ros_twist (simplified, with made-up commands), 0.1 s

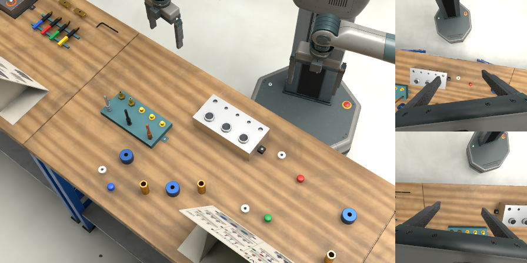R 400 -511 202, 1 1 -100, 41 91 1, 128. L 521 44 306, 0 0 -100, 0 100 0, 128. Base. Camera 1536 103 1701, -46 -21 -86, -35 94 -4

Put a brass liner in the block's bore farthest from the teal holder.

right_twist: {linear: {x: 0.008, y: 0.006, z: -0.044}, angular: {x: 0.01, y: 0.05, z: -0.10}}
right_gripper: {position: 0.128}
left_twist: {linear: {x: 0.000, y: 0.000, z: 0.000}, angular: {x: 0.00, y: 0.00, z: 0.00}}
left_gripper: {position: 0.128}
cmd_vel: {linear: {x: 0.000, y: 0.000}, angular: {z: 0.00}}
